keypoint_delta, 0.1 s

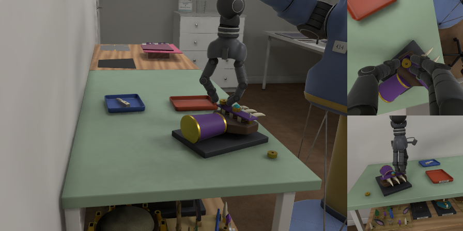R 157 302 996, 0 100 0, 97 0 -26, 24, tips 0 -24 176, 15 22 178, -15 23 178. Camera 1225, 1 34 94, 100 -3 0

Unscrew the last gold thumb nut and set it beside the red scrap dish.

R501500501506501520495501481t500501500i500500500m500500500
